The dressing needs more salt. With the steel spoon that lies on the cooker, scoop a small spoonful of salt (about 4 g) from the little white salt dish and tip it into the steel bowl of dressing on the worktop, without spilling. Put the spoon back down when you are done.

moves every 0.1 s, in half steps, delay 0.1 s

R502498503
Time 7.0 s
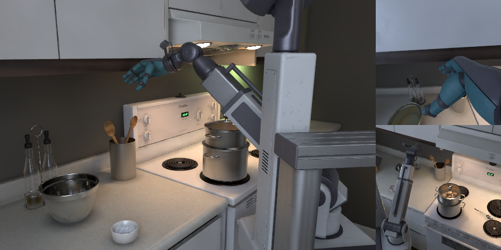C512 R446523522431568475447476581093t515490622i521603619m504605623r487605619l472601598e514515506

Rm500499500
Ri498500500m500485501r500493502l500498501
R502500503i496500500m500461494r500464501l501481507
Ri495500500m501443477r501442485l504457503
Rm502450466r503440464l509440482
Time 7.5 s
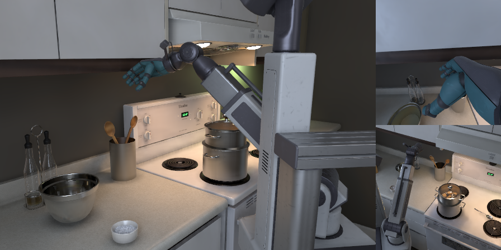C512 R446523522431568475447476581079t515490622i517603619m504565617r487569620l473580605e514515506

Rm502472471r504463462l509453467
Rr503485473
Rm501497494l502495488
Rr500499495l502498494
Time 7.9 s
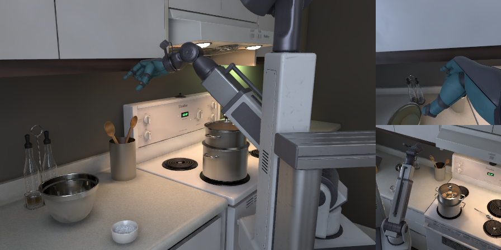C512 R446523522431568475447476581065t515490622i516603619m506537588r491532581l481533574e514515506

R506502505t500504500i500497501r500500497
R511506512497502500500t500508500i499494502
R522514523496504498500t500510500i499491502
R534524535496504495500t500510500i499490503
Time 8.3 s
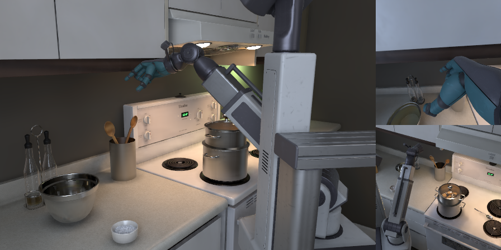C512 R448525524431568475448478582054t515498622i515597620m507536587r491532578l482532571e516516508

R547534550495506494500t500510500i500491502
R559540566496508491500t500511500i500493501
R567546583496510488500t500510500i500493501
R571548592498510487500t500508500i500491501
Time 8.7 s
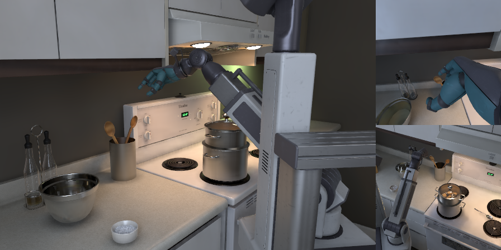C512 R460533537434571476451483586036t515510622i515587622m507536587r491532578l482532571e524521516

R570548597499512486500t500506500i500490501
R570544600502512486500t500504500i500489500
R568542604504510485500t500504500
R566538605504508482500t500505500i500495500
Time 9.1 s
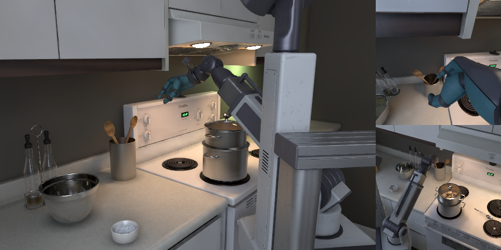C512 R474543558440578481456488589023t515517622i515574623m507536587r491532578l482532571e533525530

R566534605504506482500t500507500i500494500
R567532610504504485500t500507500i500494500
R567530610504502485500t500508500i500495500
R567530607504502485500t500504500i500497500
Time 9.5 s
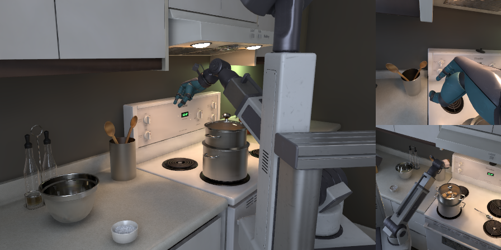C512 R488551580449584484457491590012t515525622i515568623m507536587r491532578l482532571e540527548

R569532606502500486500
R571534605502498486500t500507498i501491499m500500498r500499498l501500499
R575536604500496487500t500502500i500499500m499500500r500499500l500501500
R577540597499496488500t500501500i500502500
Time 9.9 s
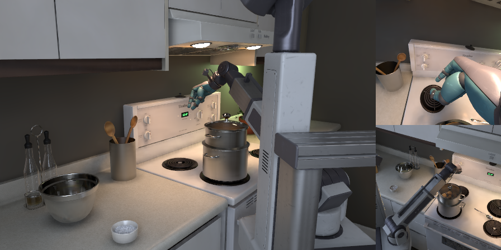C512 R503558602457589484454494589004t515530621i516562622m506536586r492531578l482532570e549529568

R582544593499496488500m500500501l500500501
R583548591500494490500
R583554585500492493500r500500499
R587558580498492494500
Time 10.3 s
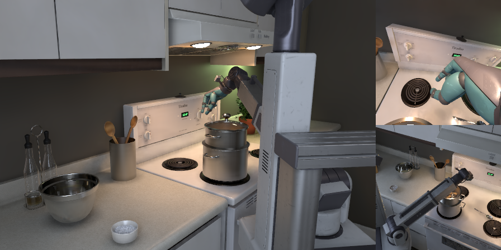C512 R520568621464591481450498586007t515529622i515566623m506536587r492531578l481532571e561535587

R589562576498490494500
R588566571499490496500
R585570567500490497500
R585576564500488497500
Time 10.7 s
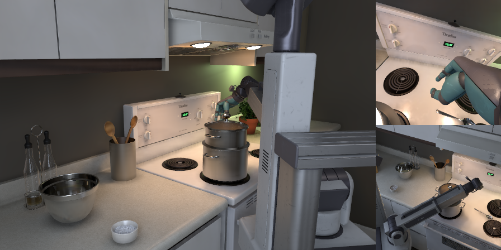C512 R538582635468592477443501582007t515529622i515566623m506536587r492531578l481532571e576546603

R583584558500488497500
R581588552502490499500
R572594543502490499500
R561594535502492499500
